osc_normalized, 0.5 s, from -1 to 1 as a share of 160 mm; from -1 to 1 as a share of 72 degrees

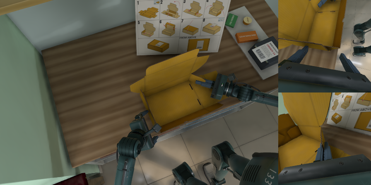R 519 -68 851, 73 65 -20, 66 -75 -2, 2. L 422 246 921, 28 -56 -78, -93 6 -37, 105. Base. Camera 297 363 1793, 30 -15 -94, -44 -90 0

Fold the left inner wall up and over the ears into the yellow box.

[0.000, 0.000, 0.000, 0.000, 0.000, 0.000, 1.00, 0.111, -0.309, -0.083, 0.188, -0.144, 0.069, -0.61, 0.000, 0.000, 0.000]
